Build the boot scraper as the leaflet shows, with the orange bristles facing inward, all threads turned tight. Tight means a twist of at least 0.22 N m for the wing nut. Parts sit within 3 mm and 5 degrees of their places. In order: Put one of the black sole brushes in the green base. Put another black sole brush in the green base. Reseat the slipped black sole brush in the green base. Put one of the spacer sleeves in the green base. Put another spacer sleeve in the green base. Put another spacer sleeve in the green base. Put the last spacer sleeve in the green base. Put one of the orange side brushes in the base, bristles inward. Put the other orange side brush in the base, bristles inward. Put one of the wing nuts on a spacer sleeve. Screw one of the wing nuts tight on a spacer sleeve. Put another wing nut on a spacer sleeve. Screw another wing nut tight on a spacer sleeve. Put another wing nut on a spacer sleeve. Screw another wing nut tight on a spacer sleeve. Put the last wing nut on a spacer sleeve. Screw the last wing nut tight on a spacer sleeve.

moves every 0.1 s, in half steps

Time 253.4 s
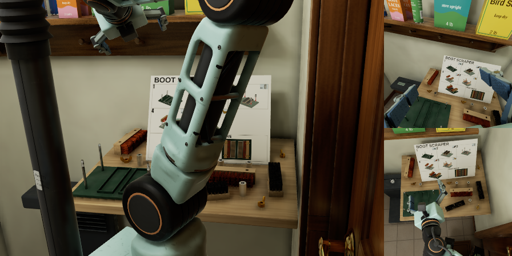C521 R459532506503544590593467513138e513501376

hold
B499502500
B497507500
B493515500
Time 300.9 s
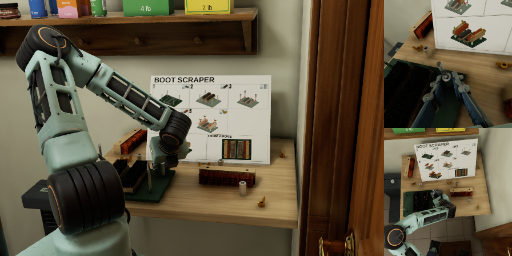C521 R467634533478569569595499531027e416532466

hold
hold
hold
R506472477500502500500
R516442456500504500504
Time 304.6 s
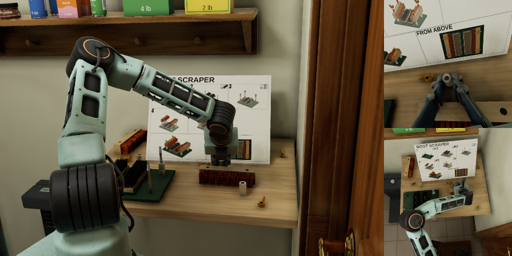C521 R513637541502576565600500497017e437541478

R494428495500492500500e491464478
R465420475500478500500e490448465
R435434455500466500500e486442458
R415446444501458502500e483442455
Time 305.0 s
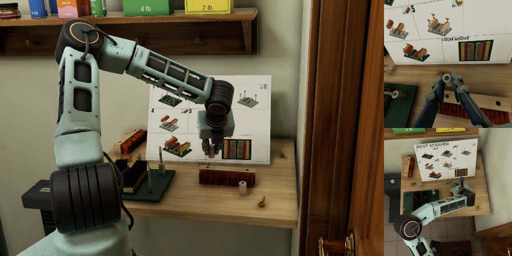C521 R504620534491576564599499515017e434531471

R407454438499456502500e482446453
R406460436499456502500e480452452
R406462434499456502500e479454450
R405464432501456502500e480454447
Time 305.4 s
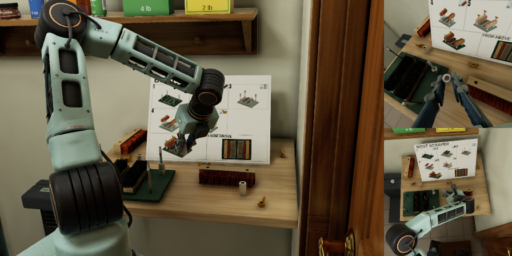C521 R483611520471576558589500546017e429520460

R405466432501456502500e480458445
R411472439498458501500e481466449
R419480445498460501500e485472456
R443496461499468502500e495486476
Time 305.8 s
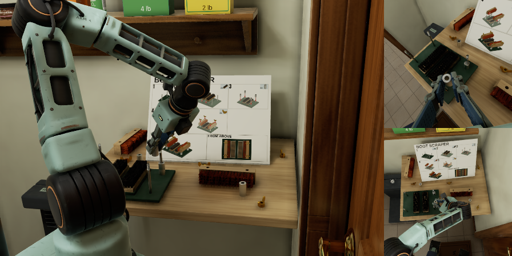C521 R467606508457576548574499567017e424511449

R464508475499478502500e503498495
R482508489500488500500
hold
hold
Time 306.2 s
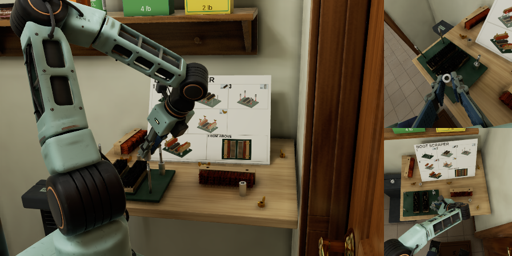C521 R462607505452576543566499575017e424511447

hold
R500514500
R498528499
R499528498
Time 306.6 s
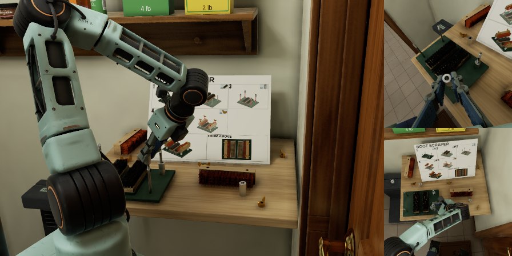C521 R462610505452576543566500575017e425512449

R501528498499500498500
R500548500e502526535
R501572502e507538552
R501578502e513542552
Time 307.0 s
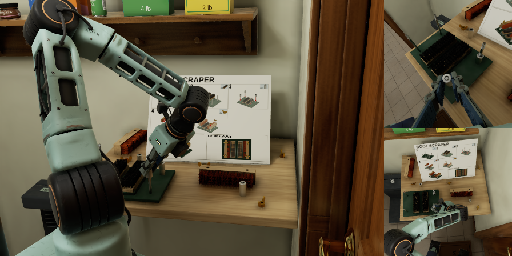C521 R462623505452576543566500575017e426517456

R501574498e512542549
R501554498
R500536500
R500516500
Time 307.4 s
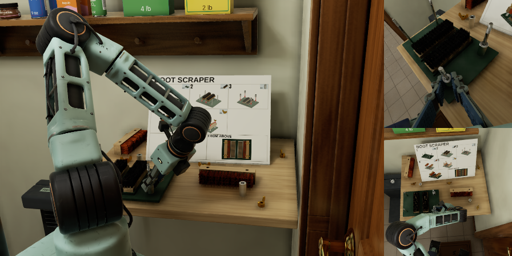C521 R462634505452576543566499575017e428524465

hold
hold
R500500500
R500500500500500500514
hold
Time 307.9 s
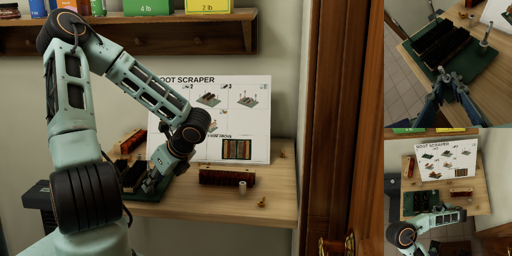C521 R462634505452576543566499575017e428524465

hold
hold
hold
hold
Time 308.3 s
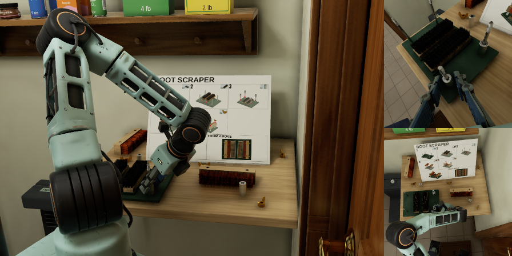C521 R462634505452576543566499575032e428524465

R515472487500502500500
R533440471501506502500e511464467
R551424462501516502503e517456458
R568426461501526504505e521456458
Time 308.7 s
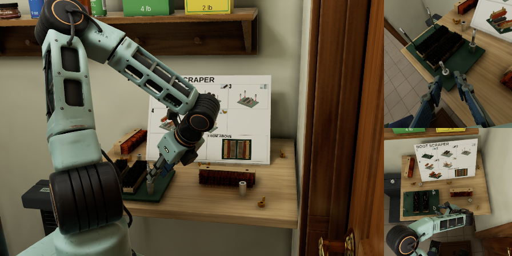C521 R471621499456576548573499569034e430518459

R593448468503538503500e537472479
R613478479503544503500e552494506
R622500491505546503500e562512526
R624512497505548503504e566522533
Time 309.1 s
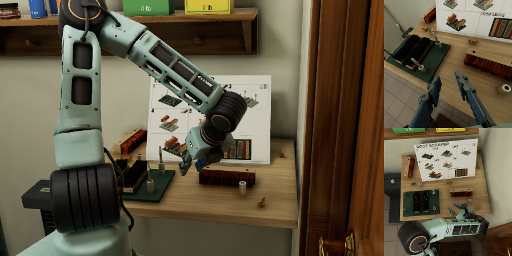C521 R495617494472573562591500541038e441515458

R621520502504548501500e562526532
R618524505504546501500e557530531
R609528508504542501500e548534530
R593530510504538499500e537532527
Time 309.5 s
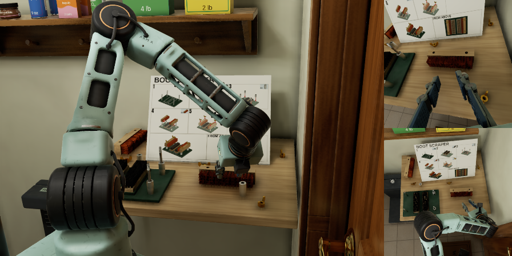C521 R520622495493570571600501510041e455522465

R563530517502530499500
R533526520502520499500
R512518513501512498500
hold
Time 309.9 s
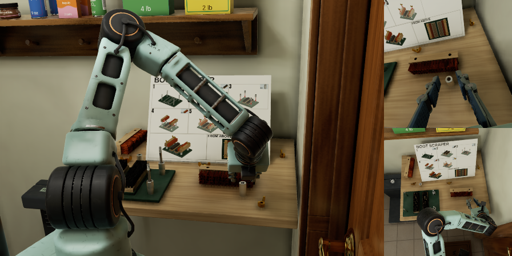C521 R527627498502569572600500497041e458526469

R498500501
hold
hold
hold
R500526508
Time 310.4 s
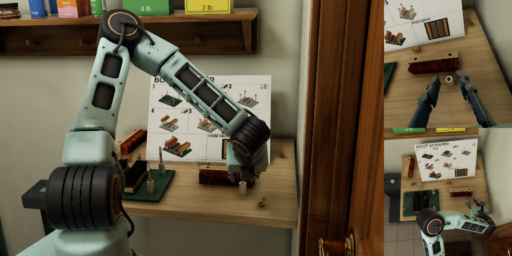C521 R527627498503569572600500496041e457526469

R501552516
R501554516
R499538511
R499520504
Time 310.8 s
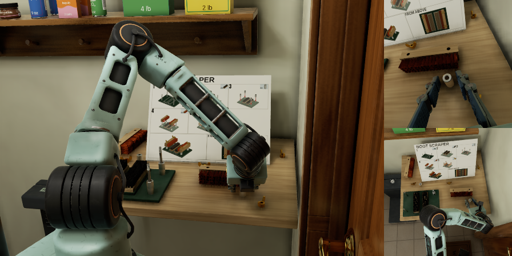C521 R527637502502569572600500497041e461533473

Re498510507
R500500500
R500500500500500500468
hold
